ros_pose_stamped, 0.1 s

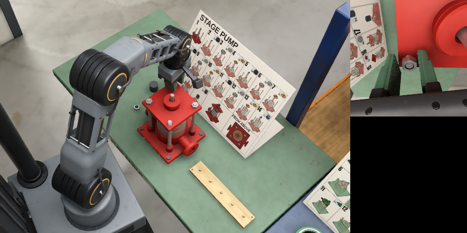R 439 206 200, 1 0 -100, -92 -39 0, 28. Base. Camera 45 -479 1254, 27 46 -85, 88 -48 2
pose: {position: {x: 0.4390, y: 0.2055, z: 0.1998}, orientation: {x: -0.835, y: 0.551, z: -0.003, w: 0.001}}
gripper: {position: 0.0281}
base: {forward: 0.0000, left: 0.0000, turn_left: 0.000}

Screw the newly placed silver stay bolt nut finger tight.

pose: {position: {x: 0.4387, y: 0.2054, z: 0.1998}, orientation: {x: -0.944, y: 0.329, z: -0.005, w: 0.002}}
